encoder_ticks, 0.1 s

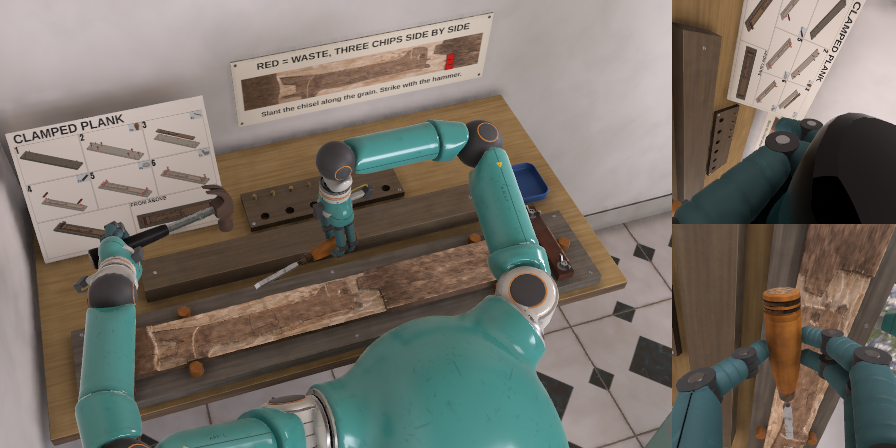R joints 129 53 -69 106 107 -98 -96, 449 -45 133, 1 0 -100, -100 -1 -1, 24, tips 0 -20 145, 12 21 146, -12 21 147. L joints 70 138 -32 122 -52 20 23, 538 338 287, 84 -29 -46, 52 19 83, 0, tips 0 2 139, 12 34 63, -12 33 63. Torso joints 334. Base. Camera -410 451 1376, 55 -32 -77, -50 -87 0
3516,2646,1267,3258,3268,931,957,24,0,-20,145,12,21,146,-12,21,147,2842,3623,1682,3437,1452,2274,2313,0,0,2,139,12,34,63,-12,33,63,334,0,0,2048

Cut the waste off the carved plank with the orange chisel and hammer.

3515,2648,1268,3260,3268,933,957,9,0,8,130,12,-2,136,-12,-3,137,2848,3616,1682,3433,1462,2284,2315,0,0,-2,137,12,10,23,-12,-11,19,334,-58,-2,2115
